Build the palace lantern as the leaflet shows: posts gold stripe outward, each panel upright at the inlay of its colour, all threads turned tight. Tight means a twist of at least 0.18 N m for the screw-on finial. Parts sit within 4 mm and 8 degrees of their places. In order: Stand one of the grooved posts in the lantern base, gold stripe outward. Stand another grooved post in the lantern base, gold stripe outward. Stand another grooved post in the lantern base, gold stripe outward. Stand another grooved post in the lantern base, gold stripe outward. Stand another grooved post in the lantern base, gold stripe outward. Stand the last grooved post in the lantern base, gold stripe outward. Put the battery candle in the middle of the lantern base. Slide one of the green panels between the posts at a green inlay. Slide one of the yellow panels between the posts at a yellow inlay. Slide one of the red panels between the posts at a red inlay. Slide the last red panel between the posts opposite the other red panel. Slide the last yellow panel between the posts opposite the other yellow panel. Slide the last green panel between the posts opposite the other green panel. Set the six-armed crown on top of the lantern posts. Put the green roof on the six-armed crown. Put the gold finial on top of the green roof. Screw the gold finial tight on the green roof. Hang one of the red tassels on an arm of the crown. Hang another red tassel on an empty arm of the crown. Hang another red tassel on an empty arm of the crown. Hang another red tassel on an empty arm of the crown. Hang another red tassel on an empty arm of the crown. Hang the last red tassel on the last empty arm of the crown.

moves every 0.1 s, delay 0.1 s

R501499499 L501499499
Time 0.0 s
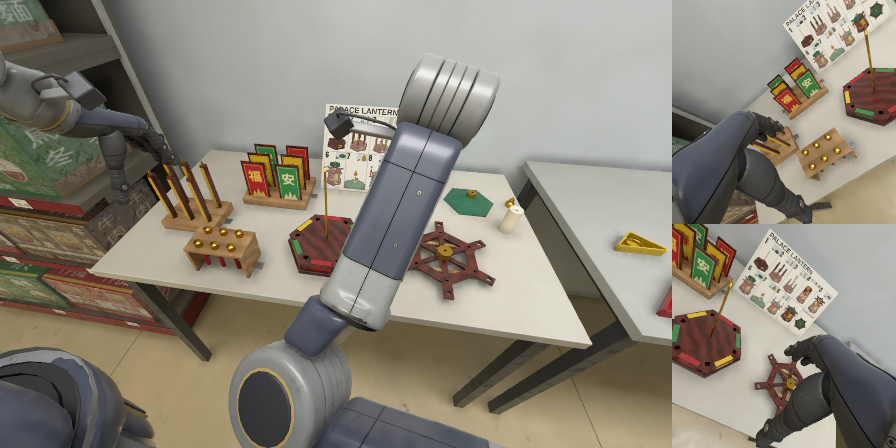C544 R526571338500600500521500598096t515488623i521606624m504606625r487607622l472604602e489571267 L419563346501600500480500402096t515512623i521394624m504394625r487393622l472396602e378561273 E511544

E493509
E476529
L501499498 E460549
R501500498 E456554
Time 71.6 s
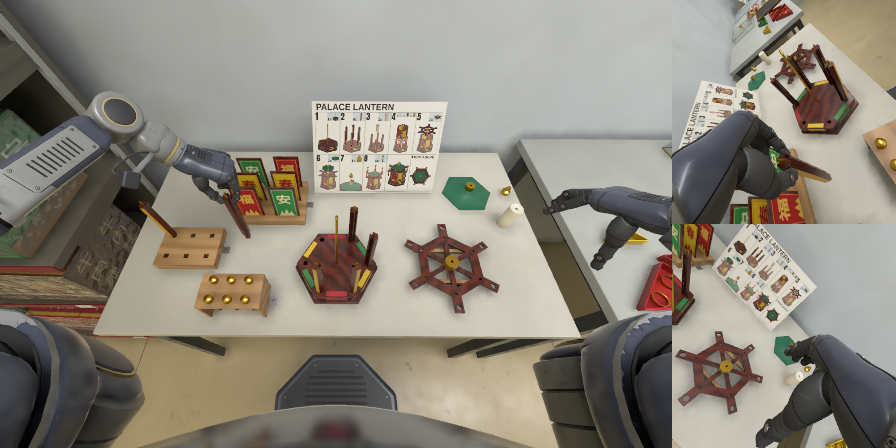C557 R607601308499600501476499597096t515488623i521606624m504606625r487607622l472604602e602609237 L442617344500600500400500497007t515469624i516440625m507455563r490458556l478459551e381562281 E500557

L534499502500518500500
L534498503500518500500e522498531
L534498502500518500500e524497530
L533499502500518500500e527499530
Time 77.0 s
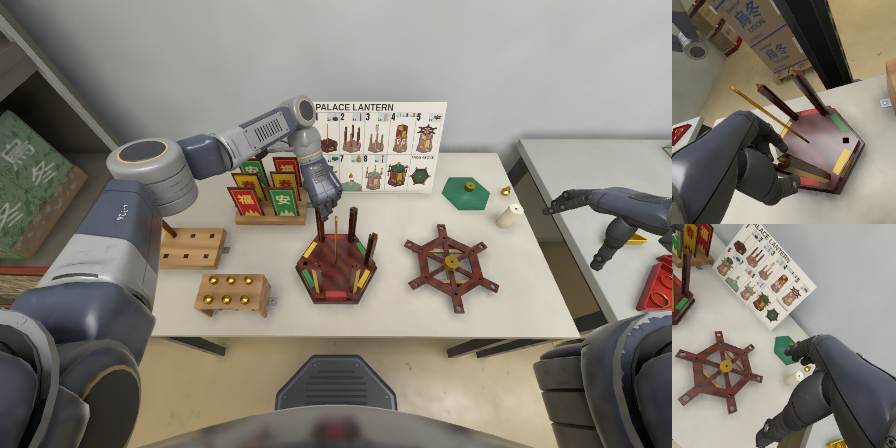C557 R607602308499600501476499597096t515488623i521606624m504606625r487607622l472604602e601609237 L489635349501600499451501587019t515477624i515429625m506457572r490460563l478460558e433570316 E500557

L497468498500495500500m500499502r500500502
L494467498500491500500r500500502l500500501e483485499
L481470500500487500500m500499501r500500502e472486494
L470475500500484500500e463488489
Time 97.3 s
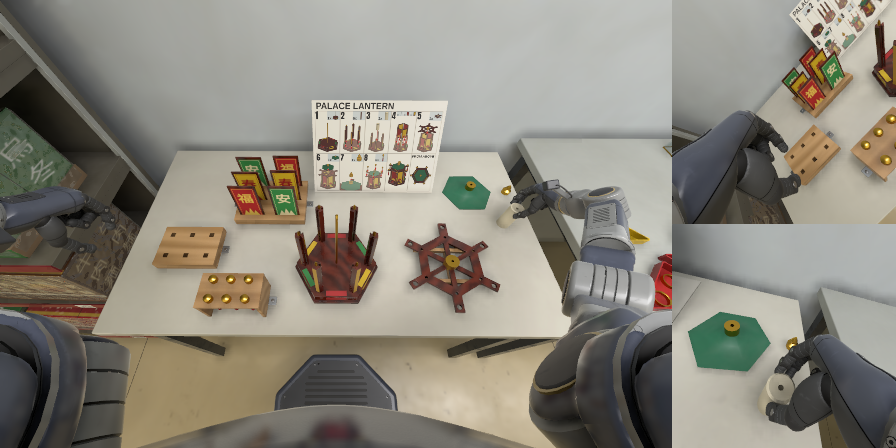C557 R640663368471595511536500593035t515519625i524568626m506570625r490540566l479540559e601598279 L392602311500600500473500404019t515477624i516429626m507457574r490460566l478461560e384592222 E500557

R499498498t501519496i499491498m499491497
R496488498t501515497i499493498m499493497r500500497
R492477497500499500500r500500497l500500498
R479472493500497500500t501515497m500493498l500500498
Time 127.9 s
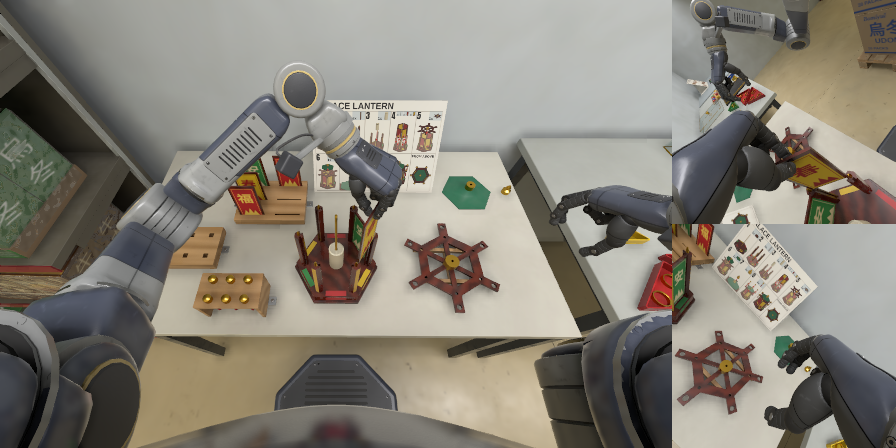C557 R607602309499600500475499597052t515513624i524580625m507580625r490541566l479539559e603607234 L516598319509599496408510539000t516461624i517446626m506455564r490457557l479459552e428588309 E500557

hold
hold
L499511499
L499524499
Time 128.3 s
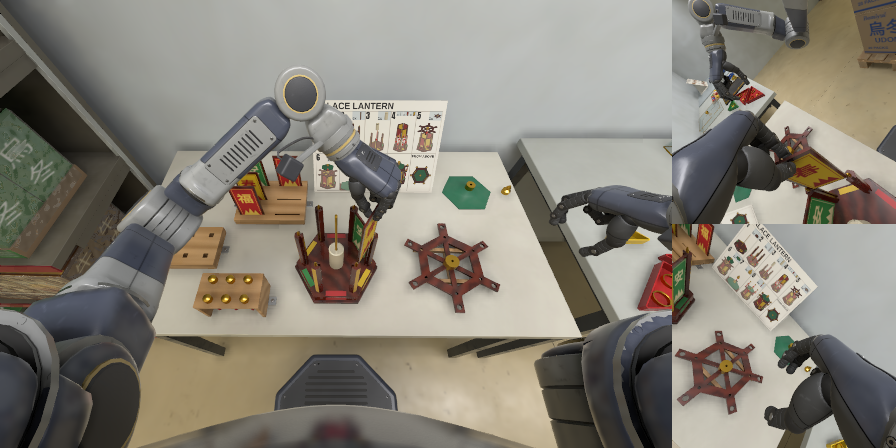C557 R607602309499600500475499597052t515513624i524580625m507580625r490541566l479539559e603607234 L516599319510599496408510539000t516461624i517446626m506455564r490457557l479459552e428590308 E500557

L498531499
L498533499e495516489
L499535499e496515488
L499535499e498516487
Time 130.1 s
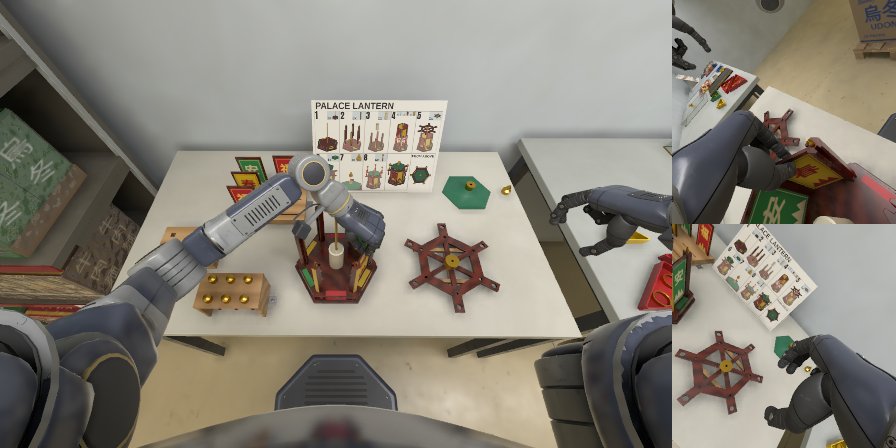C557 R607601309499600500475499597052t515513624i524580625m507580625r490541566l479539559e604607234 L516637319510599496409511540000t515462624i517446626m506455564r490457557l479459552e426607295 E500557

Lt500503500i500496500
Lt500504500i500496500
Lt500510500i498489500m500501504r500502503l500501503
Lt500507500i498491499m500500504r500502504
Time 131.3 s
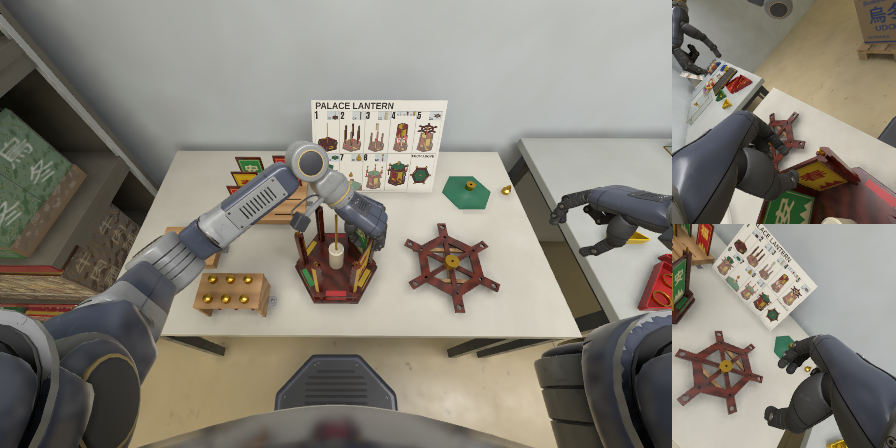C557 R607602309499600500475499597052t515513624i524580625m507580625r490541566l479539559e603607234 L516624319510599497406510532012t515472624i515434625m507455572r490461565l479462558e424602299 E500557

L495455501500482501500e494485510
L490461505500481500500m500501501e492485508
L485468508500481500500m500500501
L481477510500482501500
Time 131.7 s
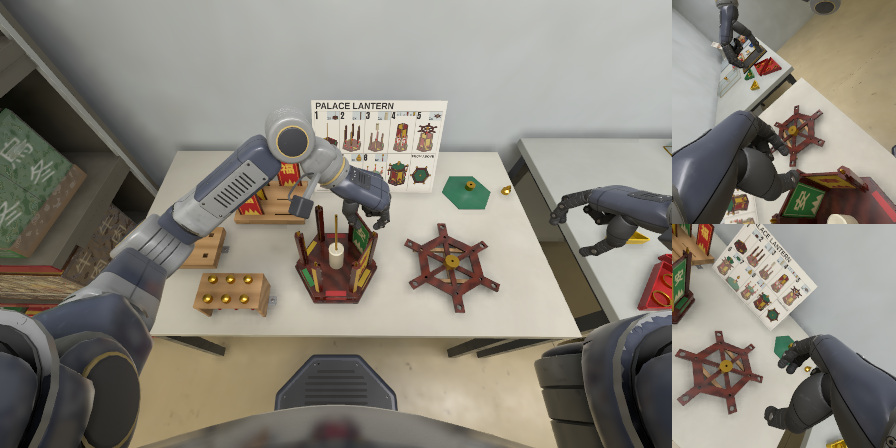C557 R607601309499600500475499597052t515513624i524580625m507580625r490541566l479539559e603607234 L513606321509600499401509505011t515472624i515435625m507456573r490460566l479461559e420596302 E500557

L478486512500482501500
L474495515500482501500
L470502517500482501500
L465508520499482501500
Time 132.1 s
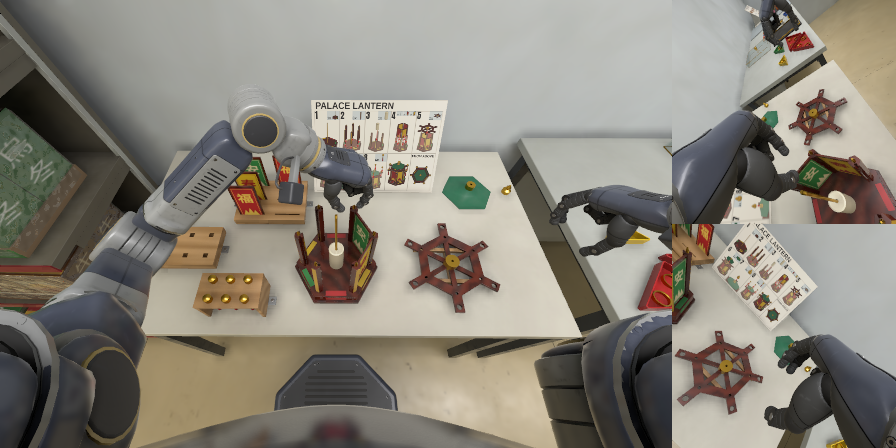C557 R607601309499600500475499597052t515513624i524580625m507580625r490541566l479539559e604607234 L503601328508600502403508477011t515472624i515435625m507456574r490460566l479461559e414596298 E500557

L461512523499482501500
L460514525500482501500e483508480
L460514525500482501500
L460514524500482502500
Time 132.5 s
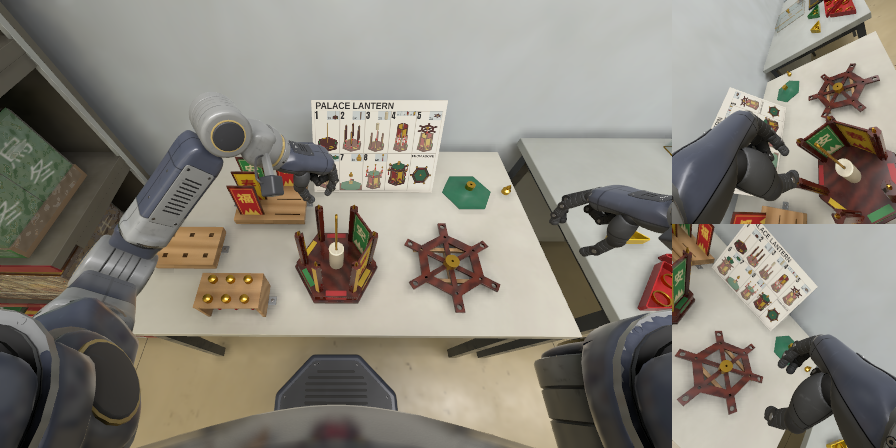C557 R607601309499600500475499597052t515513624i524580625m507580625r490541566l479539559e604607234 L487606339506600502413506451011t515472624i515435625m507456574r490460566l479461559e407600289 E500557

L460514524500482502500
L460514524500482501500
L460514524500482501500
L460514524499482501500e493502489
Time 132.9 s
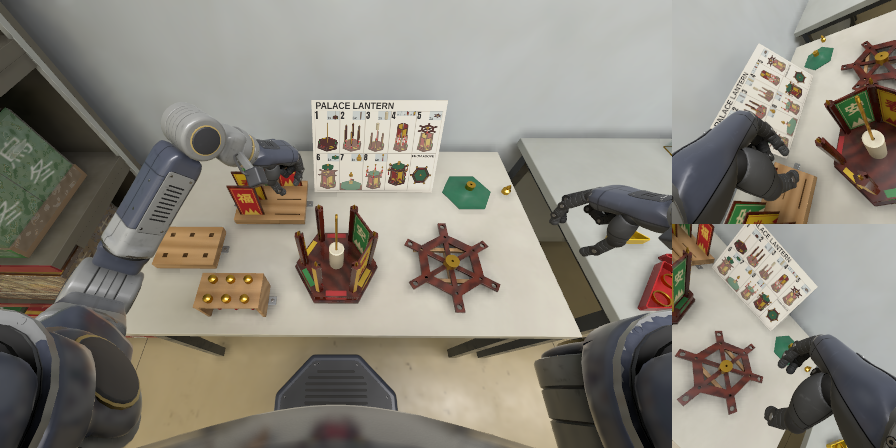C557 R607601309499600500475499597052t515513624i524580625m507580625r490541566l479539559e604607234 L469613350504600503430504429011t515472624i515435625m507456574r490460566l479461559e403604282 E500557

L460514525499482501500e494500492
L460514525500482501500e496501494
L461513524500482500500
L464513521500482500500
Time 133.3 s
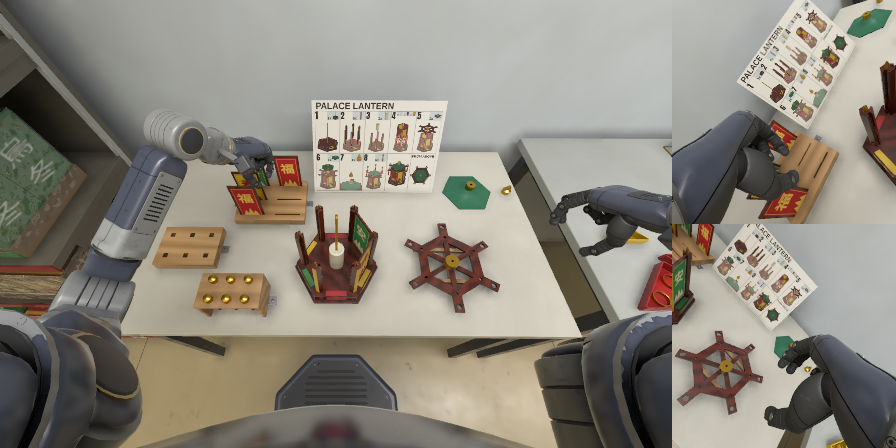C557 R607601309500600500475499597052t515513624i524580625m507580625r490541566l479539559e604607234 L452620362502600502452503412011t515472624i515435625m507456574r490460566l479461559e402604279 E500557

L469513518499482501500
L475513515499482501500
L478514514500483501500
L477523514500484501500
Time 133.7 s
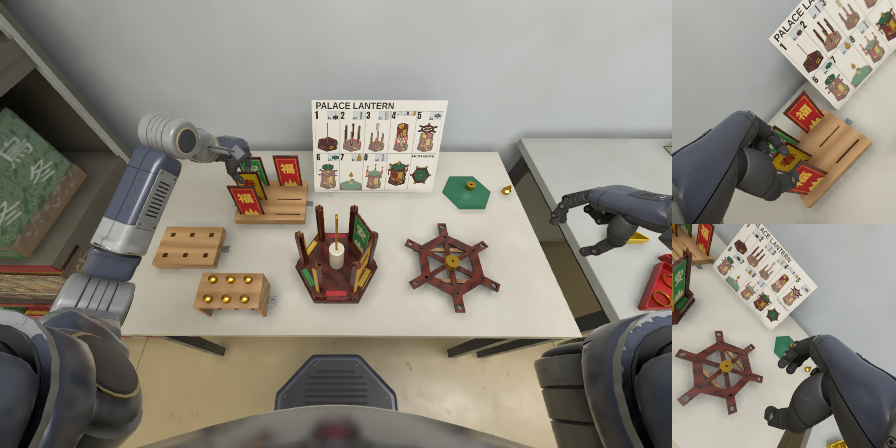C557 R607601309500600500475499597052t515513624i524580625m507580625r490541566l479539559e604607234 L439626370501600500478501402011t515472624i515435625m507456574r490460566l479461559e403605279 E500557

L477532514500486501500
L485534509500490500500e505507496
L494531503500494500500
L498523499
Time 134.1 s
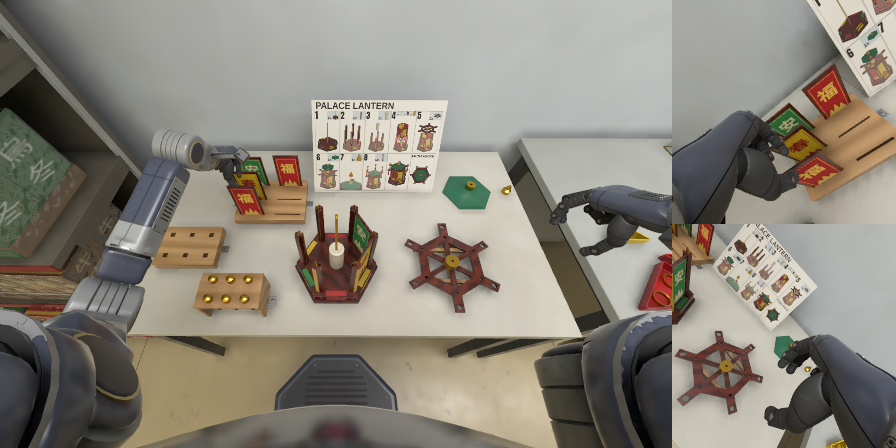C557 R607601309500600500475499597052t515513624i524580625m507580625r490541566l479539559e604607234 L431639376501600500497500400011t515472624i515435625m507456574r490460566l479461559e405608278 E500557

L500515499
L500507499
hold
hold
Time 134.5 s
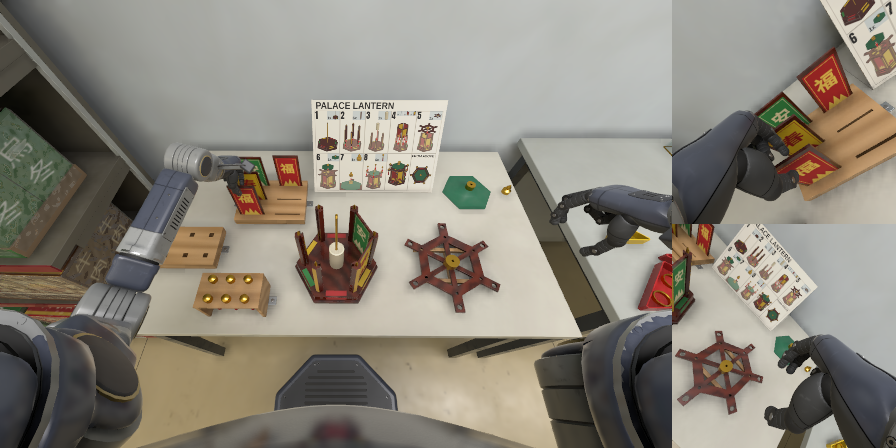C557 R607601309500600500475499597052t515513624i524580625m507580625r490541566l479539559e604607234 L431645376500600500498500400011t515472624i515435625m507456574r490460566l479461559e406610277 E500557

hold
hold
hold
L500499499
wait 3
Lt500495500i500504500
hold
Lt500495500i501505500
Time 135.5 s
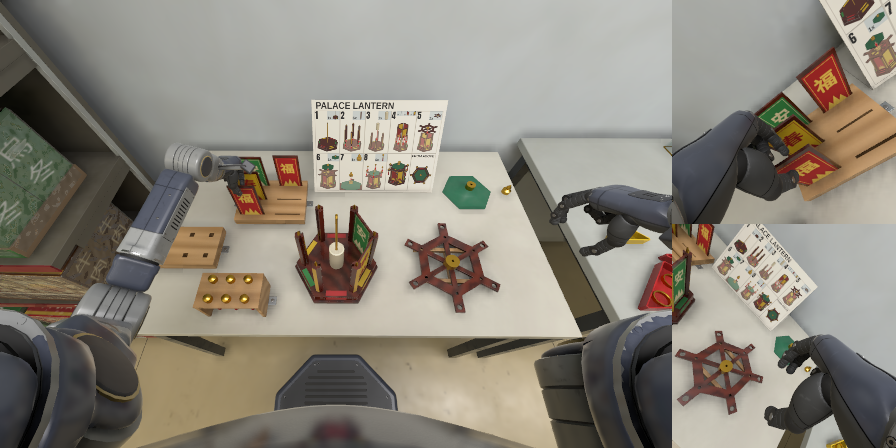C557 R607601309500600500475499597052t515513624i524580625m507580625r490541566l479539559e604607234 L431645376500600500498500400008t515470624i515436625m507456574r490460566l479461559e406610277 E500557

Lt500495500i501505500
Lt500496500i501505500
Lt500495500i500505500
Lt500495500i500505500
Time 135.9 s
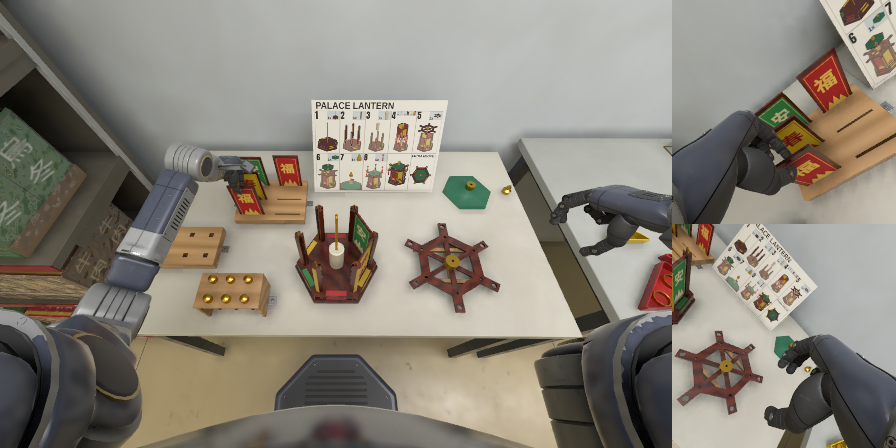C557 R607601309500600500475499597052t515513624i524580625m507580625r490541566l479539559e604607234 L431645376500600500498500400000t515463625i516443625m507456574r490460566l479461559e406610277 E500557

Lt499495500i500505500
hold
Lt500496498i501505498
Lt501493497i501508497m500500497r500500497l501500497
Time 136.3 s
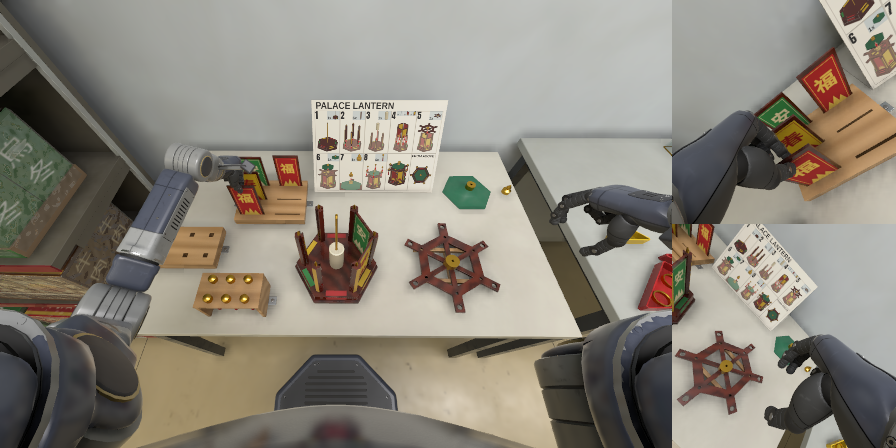C557 R607601309500600500475499597052t515513624i524580625m507580625r490541566l479539559e604607234 L431645376500600500498500400000t515461625i516445626m507456574r490460566l479461559e406610277 E500557

Li501507497
L500493499t501491497i501508497m500500497r500500497
L500482499m500500497r500500497l500500498
L500469499m500500497l500500498
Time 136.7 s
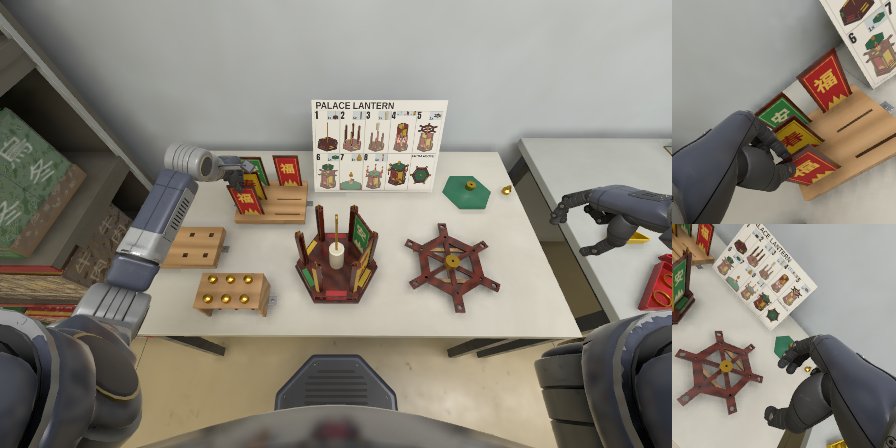C557 R607601309500600500475499597052t515513624i524580625m507580625r490541566l479539559e604607234 L431643376500600500498500400000t515461624i516446625m507456571r490460563l479461556e406609277 E500557

L500460499
L500454498501499500500i501508498m500500497r500499497l500499498e490482513
L501450498e489478515
L505448494e491478516
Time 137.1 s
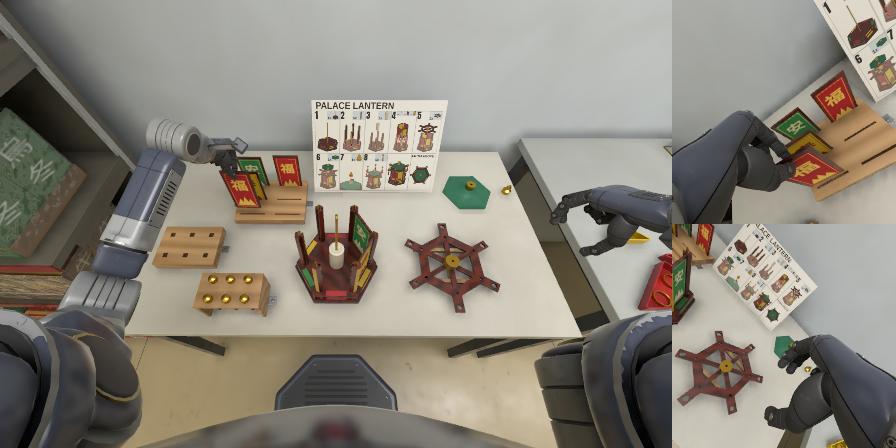C557 R607601309500600500475499597052t515513624i524580625m507580625r490541566l479539559e604607234 L431625376500600501499501400000t515460624i516446626m507456567r490460559l479460554e402602283 E500557

L511449488m500500498r499499499l500499499e494480516
L518454482500499500500e497484514
L525461475501499500500e500488512
L531470470e502492510
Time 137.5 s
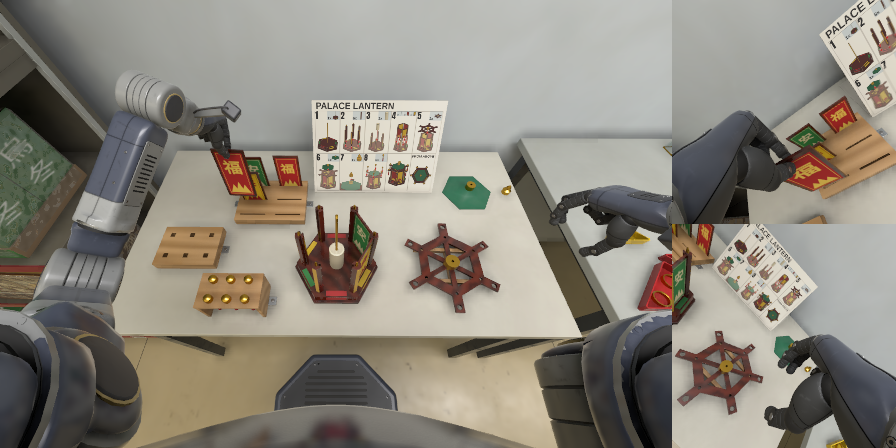C557 R607601309500600500475499597052t515513624i524580625m507580625r490541566l479539559e604607234 L437604370500600502499502400000t515461624i516446626m507456565r490459558l478459553e400595288 E500557

L534478466e505495510
L536483464500499500500e508496511
L537486464
L538487464e513493517
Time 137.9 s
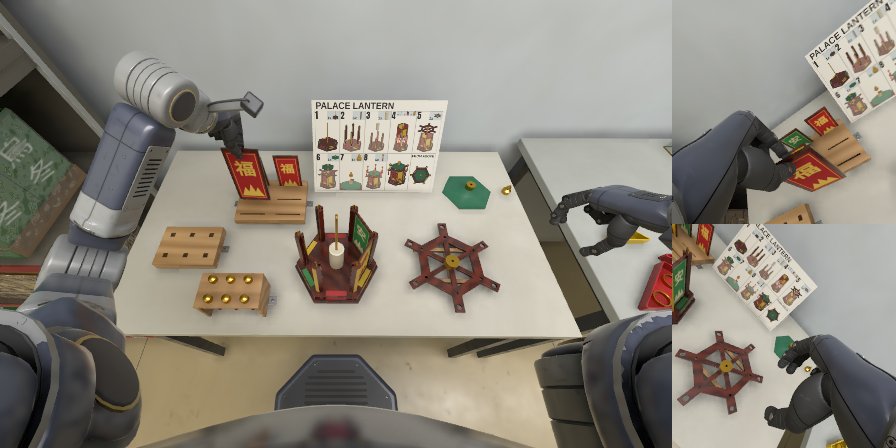C557 R607601309500600500475499597052t515513624i524580625m507580625r490541566l479539559e604607234 L452594355500600503500503400000t515461624i516446626m507456565r490458558l478459553e403593293 E500557

L538487463500500499500e506481519
L538487463e503467523
L538487463500499500500e506459527
L538487463e514454529
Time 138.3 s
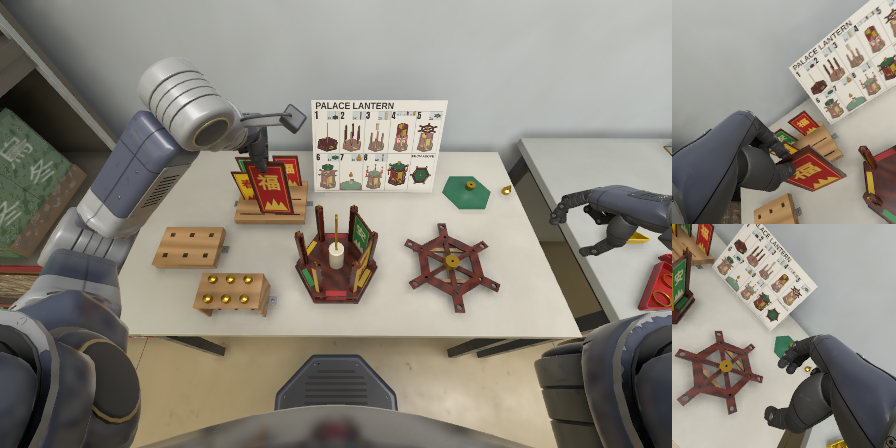C557 R607601309500600500475499597052t515513624i524580625m507580625r490541566l479539559e604607234 L469588339500600504501504400000t515461624i516446626m507456565r490458558l478459553e406580303 E500557

L538487464e519448528
L538488464e524441525
L538489462500500499500e532440522
L537497463e537446516
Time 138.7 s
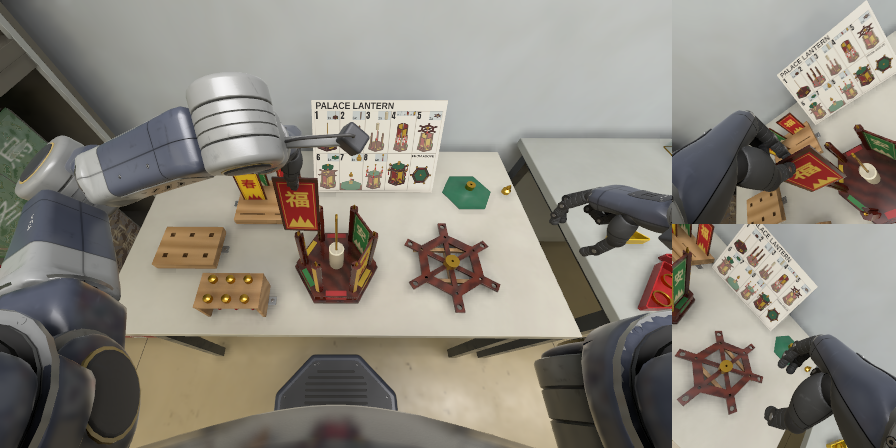C557 R607601309500600500475499597052t515513624i524580625m507580625r490541566l479539559e604607234 L486583323499600505502505400000t515461624i516446626m507456565r490458558l478459553e417556314 E500557

L535509466500499500500e539454512
L526519475e534466505
L512524487e515481501
L502523495t502492498r500499499e502489499
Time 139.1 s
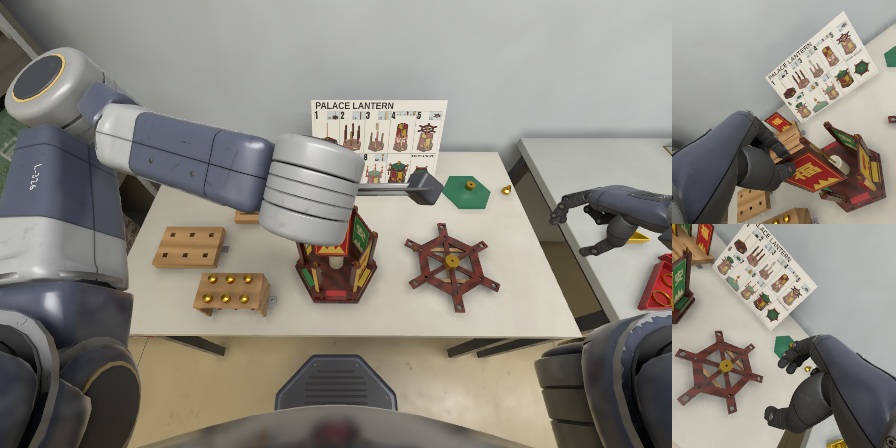C557 R607601309499600500475499597052t515513624i524580625m507580625r490541566l479539559e603607235 L498588311499600506503506400000t515461624i516446626m507456565r490458558l478459553e431540317 E500557

L498518498e500488497
L498511499e498490498
L499504499e499496499
hold
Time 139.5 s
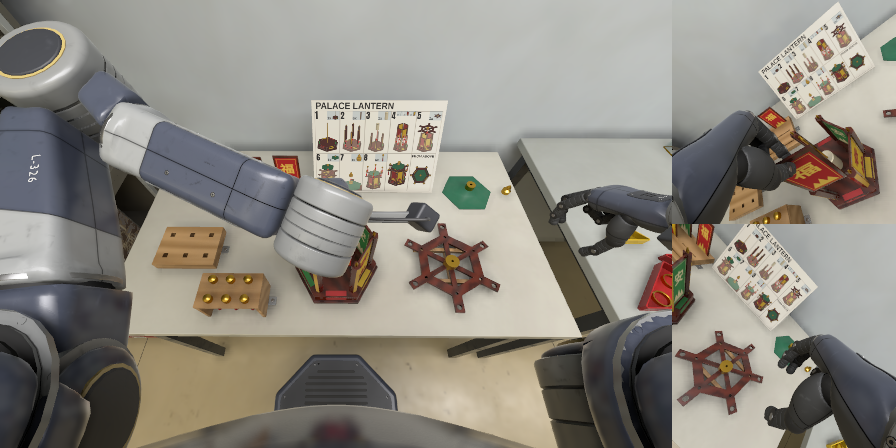C557 R607601309500600500475499597052t515513624i524580625m507580625r490541566l479539559e604607234 L499596310499600505503505400000t515461625i516446626m507456565r490458557l478459553e431536316 E500557

hold
hold
L499500498502500499500e502495499
L499500496504500498500e504490498
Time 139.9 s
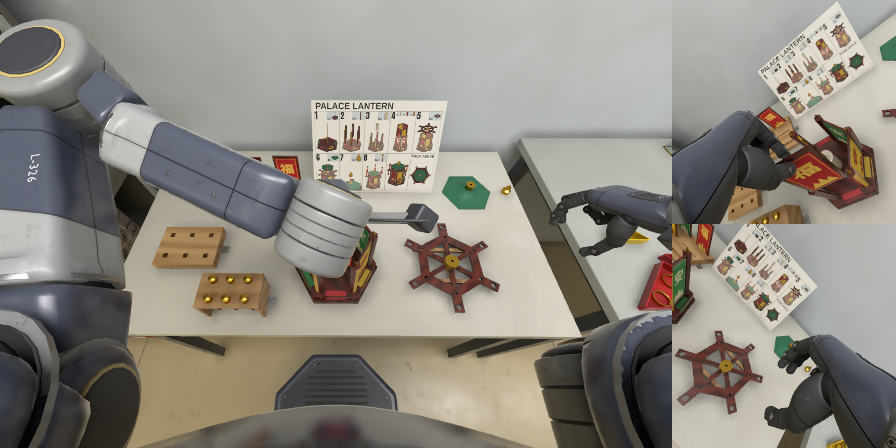C557 R607602309499600500475499597052t515513624i524580625m507580625r490541566l479539559e603607234 L499596310499600505503505400000t515461625i516446626m507456565r490458557l478459553e431536316 E500557

L499500496504500499500e505488497
L499500497503500500500e504490498
Le502494499
hold
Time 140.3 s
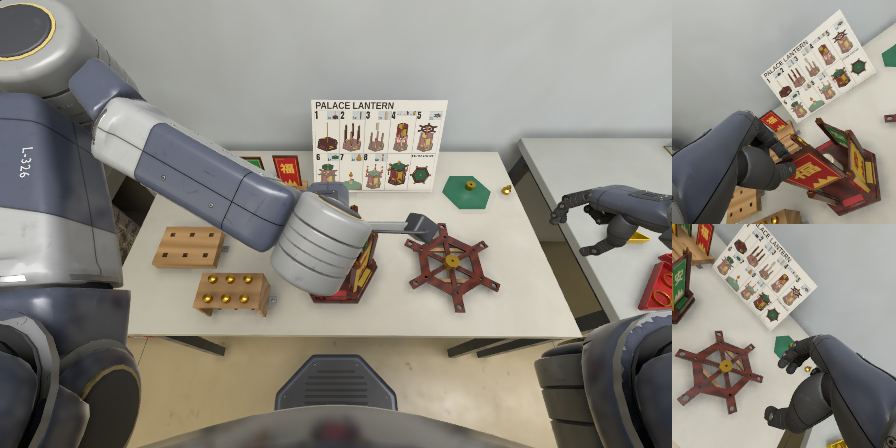C557 R607601309500600500475499597052t515513624i524580625m507580625r490541566l479539559e603607235 L499596310501599510503510401000t515461625i516446626m507456565r490458557l478459553e433531315 E500557

hold
hold
hold
hold
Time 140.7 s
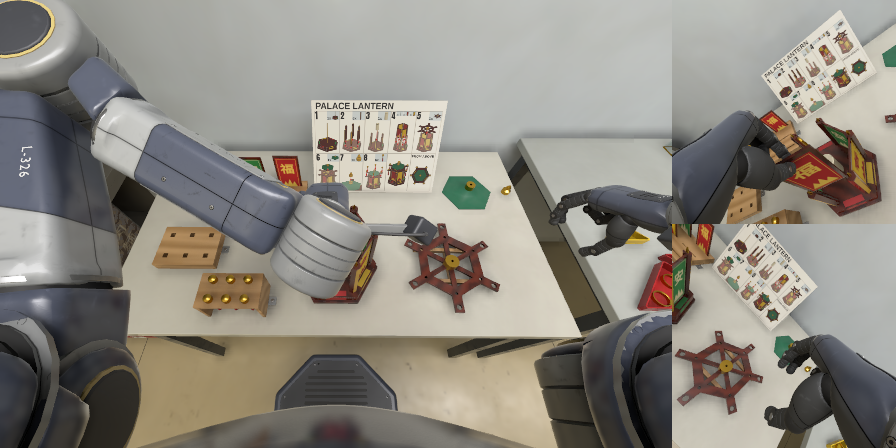C557 R607602309499600500475499597052t515513624i524580625m507580625r490541566l479539559e603607234 L499596310501599510503510401000t515461625i516446626m507456565r490458557l478459553e433531315 E500557

L499500498
L499501498
L499502498
L499504499
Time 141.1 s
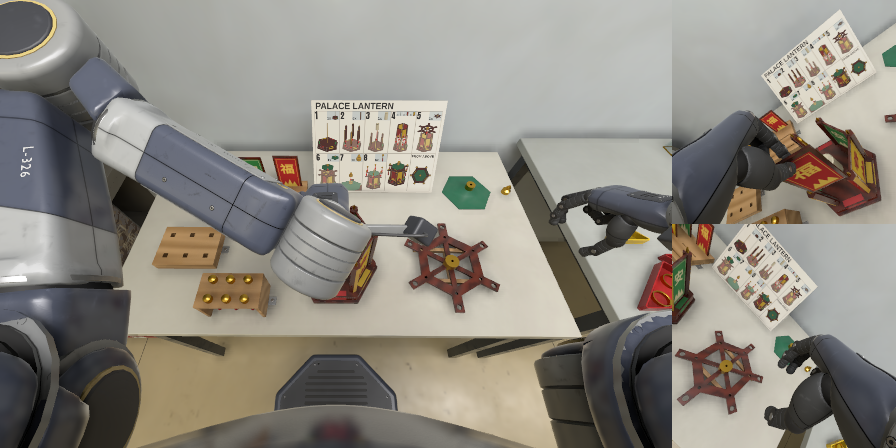C557 R607602309499600500475499597052t515513624i524580625m507580625r490541566l479539559e603607234 L499596309501599510503510401000t515461625i516446626m507456565r490458557l478459553e434532315 E500557

L499505499
L499504499
hold
hold
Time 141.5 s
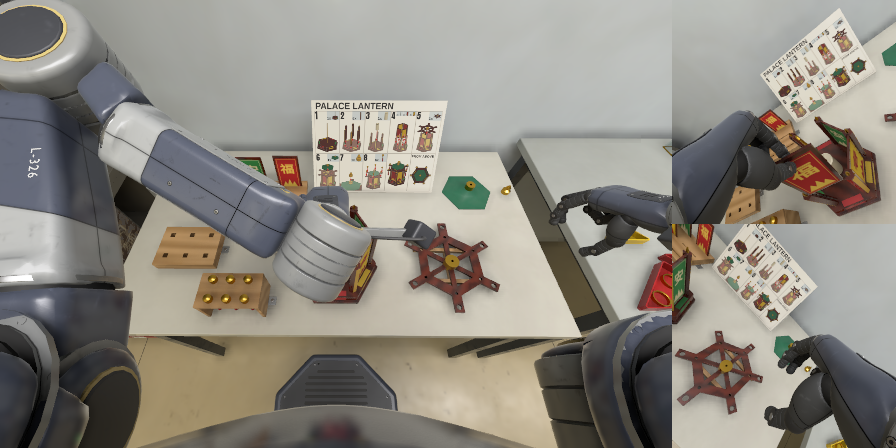C557 R607602309499600500475499597052t515513624i524580625m507580625r490541566l479539559e603607234 L499598310501599510503510401000t516460625i516446626m507456565r490458557l478459553e434533315 E500557

hold
L498497498
L499494498
L499494499
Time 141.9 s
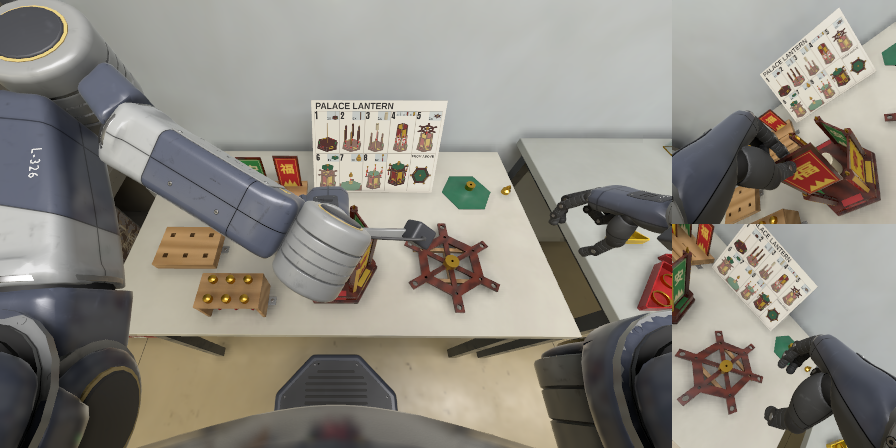C557 R607602309499600500475499597052t515513624i524580625m507580625r490541566l479539559e603607234 L499597309501599510503510401000t516460625i516446626m507456565r490458557l478459553e434532315 E500557

Li502509497
hold
hold
L498500499501501497500
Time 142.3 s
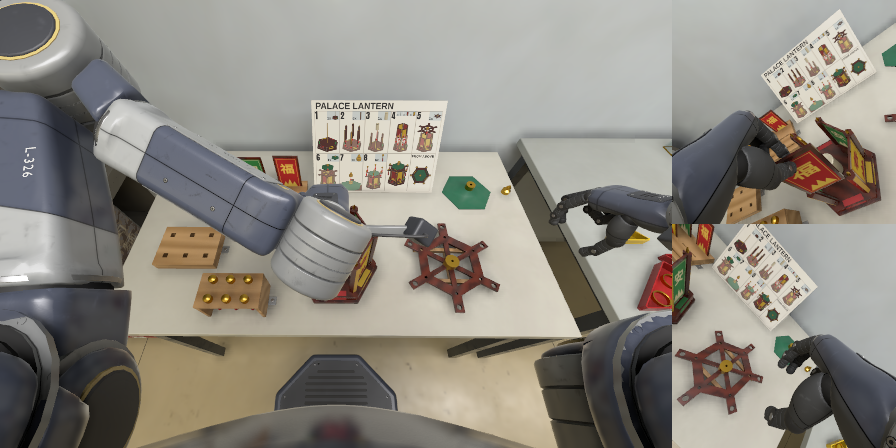C557 R607602309499600500475499597052t515513624i524580625m507580625r490541566l479539559e603607234 L499596309501599510503510401000t516460625i517446626m507456565r490458557l478459553e434532315 E500557

L497499499501503495500
L496499498501503496500
L497499498501502498500
hold
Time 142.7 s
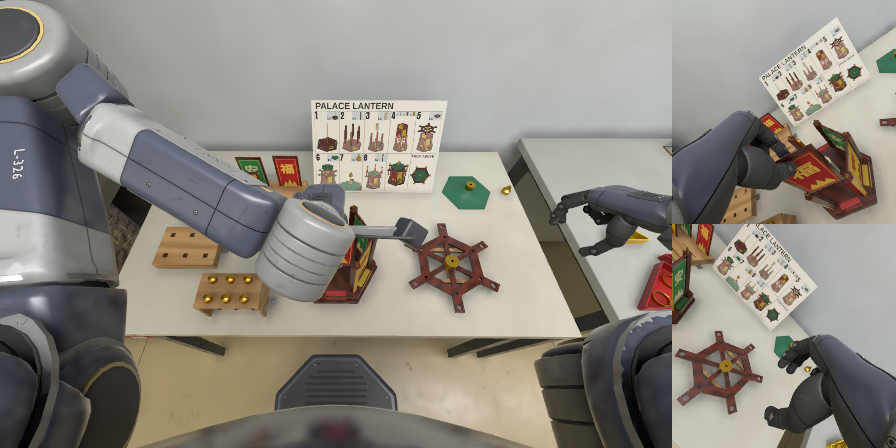C557 R607601309500600500475499597052t515513624i524580625m507580625r490541566l479539559e604607234 L498596309506599512500512401000t516460625i517446626m507456565r490458557l478459553e429533314 E500557

hold
L500500499500498499500
L500500498500496499500
L500499498500497500500
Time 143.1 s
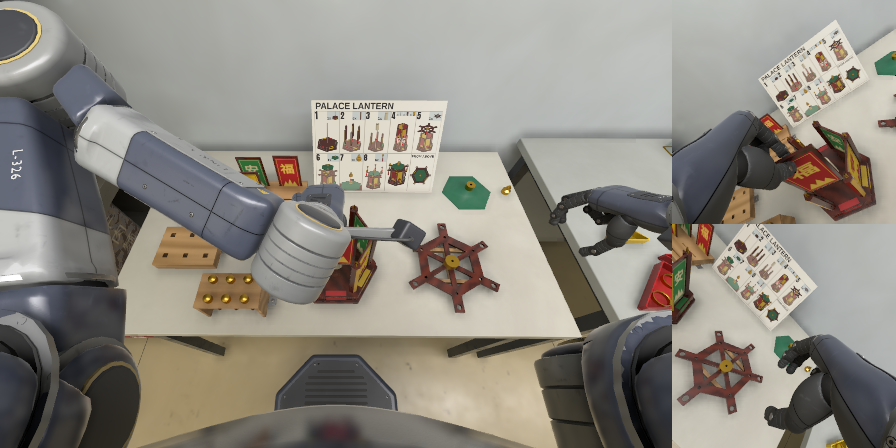C557 R607602309499600500475499597052t515513624i524580625m507580625r490541566l479539559e603607234 L498596309507599512502512401000t516460625i517446626m507456565r490458557l478459553e430533315 E500557

L500499498500498500500
hold
hold
hold
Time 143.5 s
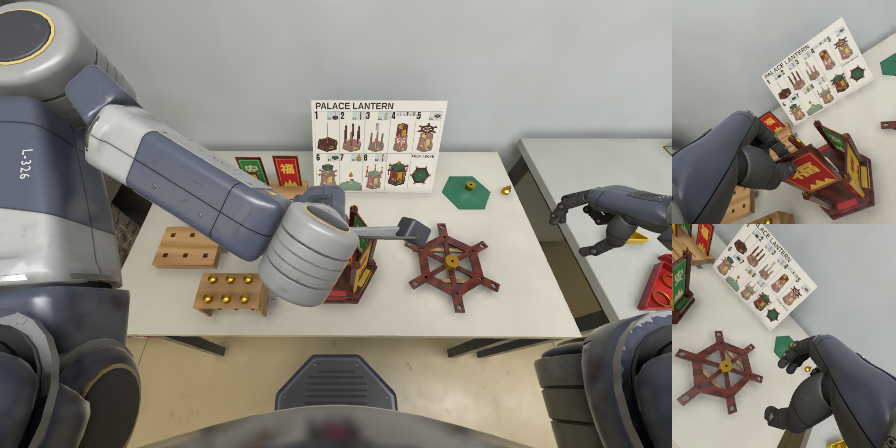C557 R607602309500600500475499597052t515513624i524580625m507580625r490541566l479539559e603607234 L499596309506599512505511401000t516460625i517446626m507456565r490458557l478459553e432533315 E500557

hold
L498500499
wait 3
L498500499
L498501499500499500500
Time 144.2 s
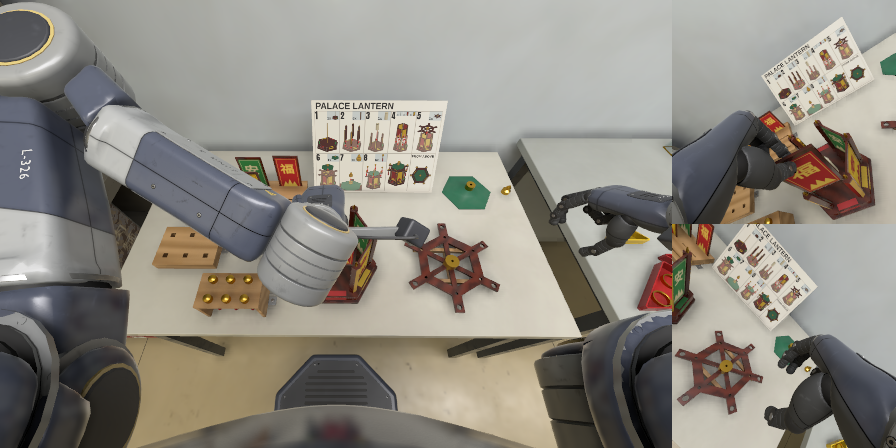C557 R607602309499600500475499597052t515513624i524580625m507580625r490541566l479539559e603607234 L498596309506599512505511401000t516460625i517446626m507456565r490458557l478459553e431533315 E500557

L498502498
L498502498e501497499
L499504499
L499505499
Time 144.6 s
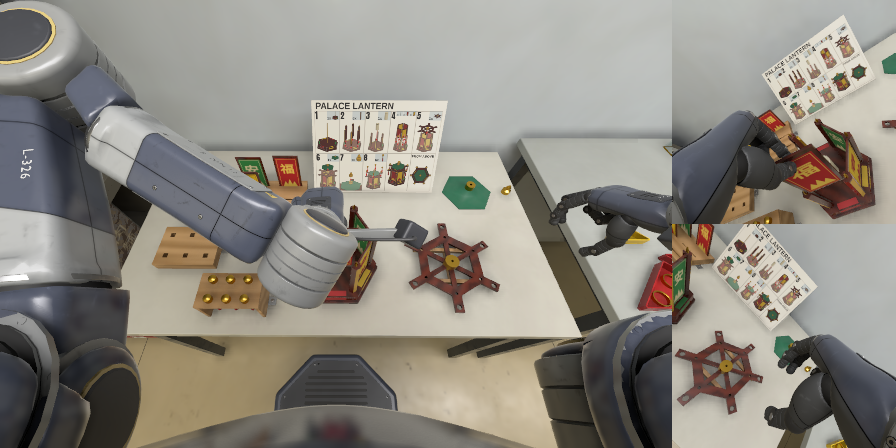C557 R607602309499600500475499597052t515513624i524580625m507580625r490541566l479539559e603607234 L498598309506599512505511401000t516460625i517446626m507456565r490458557l478459553e432533315 E500557

hold
hold
hold
L499512499
L499524499
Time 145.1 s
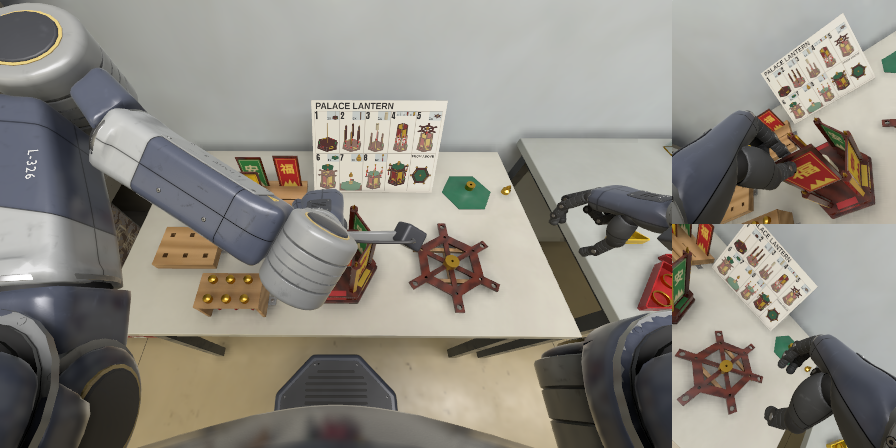C557 R607601309500600500475499597052t515513624i524580625m507580625r490541566l479539559e603607234 L498599309506599512505512401000t516460625i517446626m507456565r490458557l478459553e433535316 E500557

L499531499
L499534499e510517505
L499535499e510516505
L499534499e509521504
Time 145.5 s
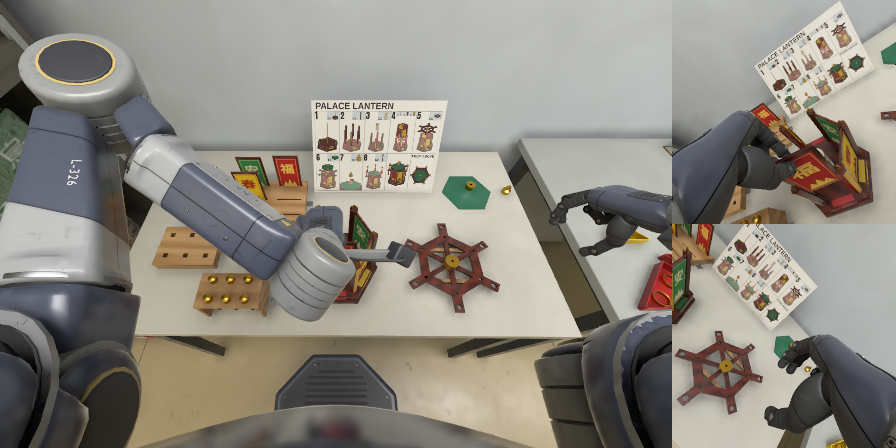C557 R607601309500600500475499597052t515513624i524580625m507580625r490541566l479539559e604607234 L498614309506599512505511401000t516460625i517446626m507456565r490458557l478459553e437542318 E500557

L499535499e508523504
L499535499e509521503
L499532499e507518503
Re500501500 L499528498e505518501
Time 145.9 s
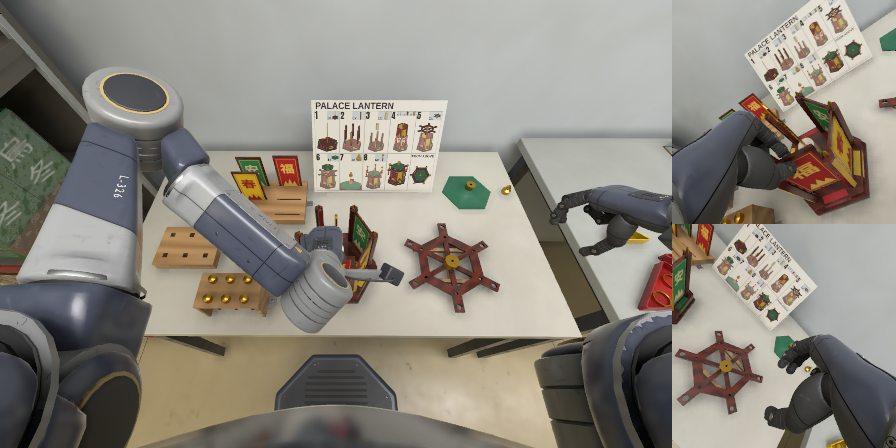C557 R607601309500600500475499597052t515513624i524580625m507580625r490541566l479539559e603607234 L498629309506599512505511401000t516460625i517446626m507456565r490458557l478459553e441552319 E500557

L498520499e504513500
L499512499
hold
hold
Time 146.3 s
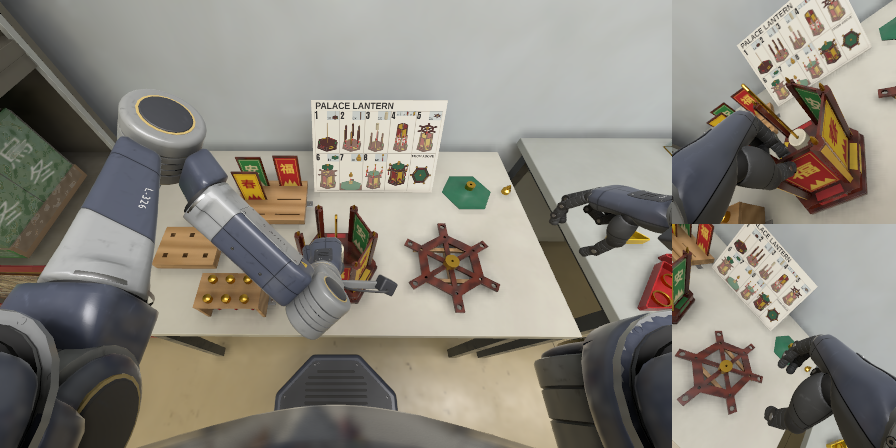C557 R607601309500600500475499597052t515513624i524580625m507580625r490541566l479539559e603607234 L498637309506599512505512401000t516460625i517446626m507456565r490458557l478459553e442556319 E500557

L499500499
hold
Lt500495498i500507497
Lt500498499i500502499
Lt500501500i500499500
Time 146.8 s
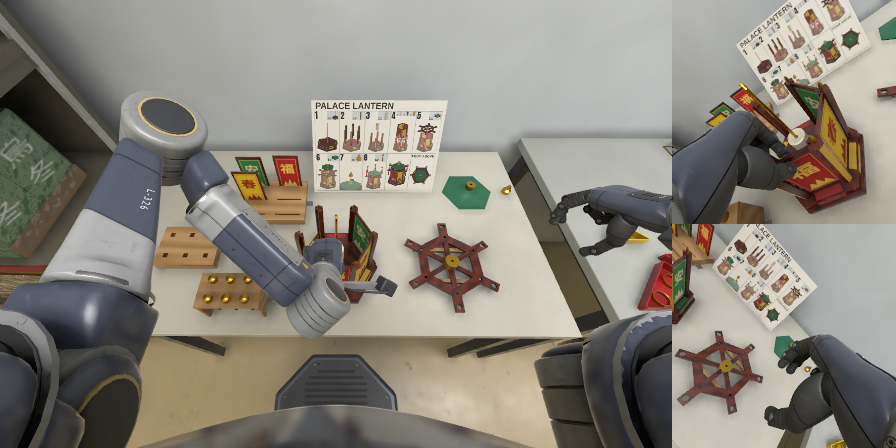C557 R607601309499600500475499597052t515513624i524580625m507580625r490541566l479539559e603607234 L498637309506599512505512401000t516461625i516446626m507456565r490458557l478459553e442556319 E500557

Lt500502500i500498500
Lt500503500i500497500
Lt500504500i500496500
Lt500509500i499490500m500501503r500501504l500501502
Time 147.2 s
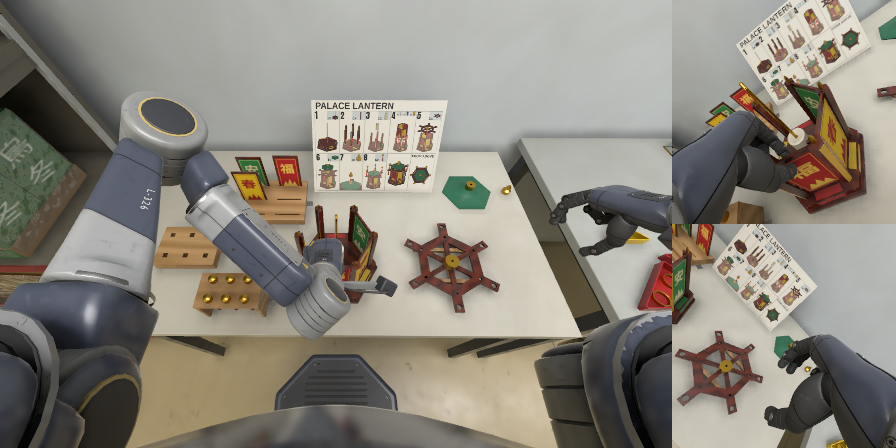C557 R607601309499600500475499597052t515513624i524580625m507580625r490541566l479539559e603607234 L498637309506599512505512401000t516464625i517443626m507456565r490458557l478459553e442556319 E500557

Lm500502504l500501504
Lt499506500m500500507
Lr500500502l500500503
Li499500500r500500502
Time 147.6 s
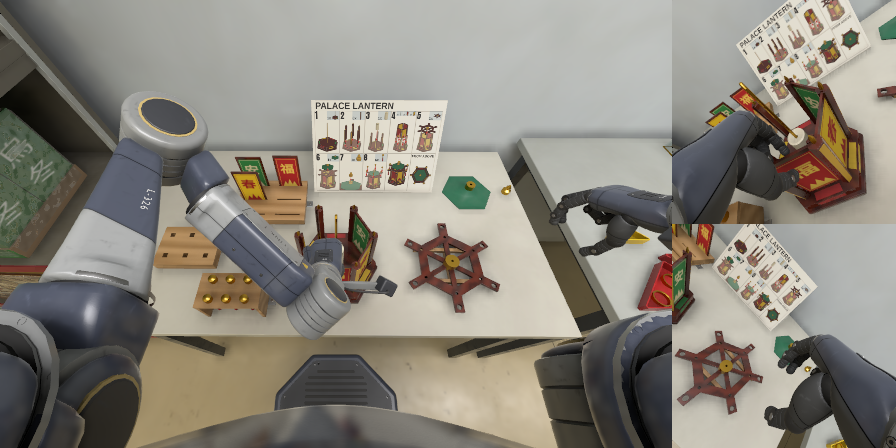C557 R607601309499600500475499597052t515513624i524580625m507580625r490541566l479539559e603607234 L498637309506599512505512401011t515472625i516434626m507457571r490459561l478460556e442556319 E500557

Lm499500502r500500502l501500502
L499498499m499500502r500500502
L499487499r500500502
L497476500l500501501
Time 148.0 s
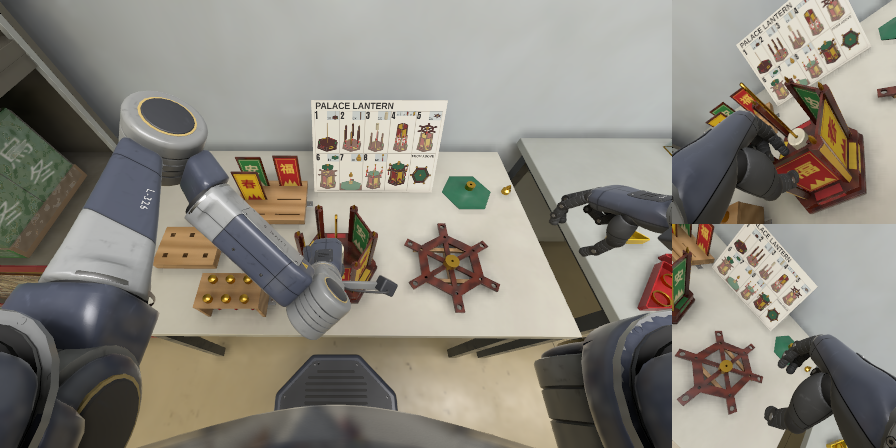C557 R607601309499600500475499597052t515513624i524580625m507580625r490541566l479539559e603607234 L498634309506599512505511401012t515472625i515434626m506457574r490459564l479460558e442555319 E500557

L491468508499501500500m500500501e478471496
L483466517r500501501e463463492
L474475527499501501500e450466486
L468488535498501501500r500501501e445472480
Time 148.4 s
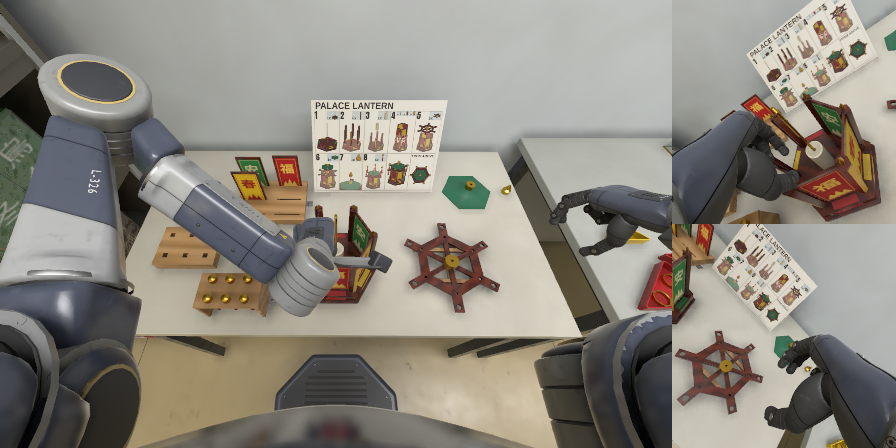C557 R607601309499600500475499597052t515513624i524580625m507580625r490541566l479539559e603607235 L491622317506599510504510401012t515472625i515434626m506457574r490460565l478461559e426542316 E500557

L465496538498501501500e449479476
L464500539499501501500e457484475
L466503539499501501500e466488477
L467503540e472490479
